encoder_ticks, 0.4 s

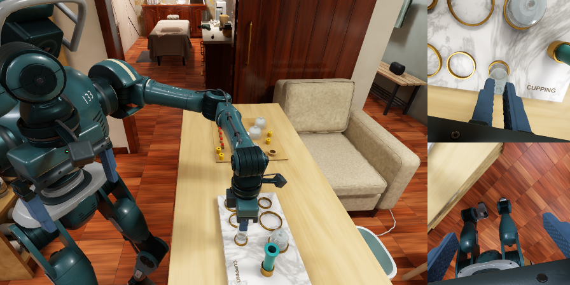R joints 124 42 -88 114 -57 101 -104, 341 -142 331, 0 0 -100, 0 -100 0, 110. L joints 82 23 -82 77 80 -93 81, 539 111 97, 1 2 -100, 48 -88 -1, 13. Torso joints 418. Base. Camera 667 -290 637, -39 72 -57, 88 48 0
3458,2524,1043,3342,1403,3198,861,110,2976,2314,1118,2924,2962,985,2974,13,418,0,0,2048

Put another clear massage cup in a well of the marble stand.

3457,2525,1043,3342,1403,3198,861,110,2973,2314,1118,2925,2959,989,2972,8,418,0,0,2048
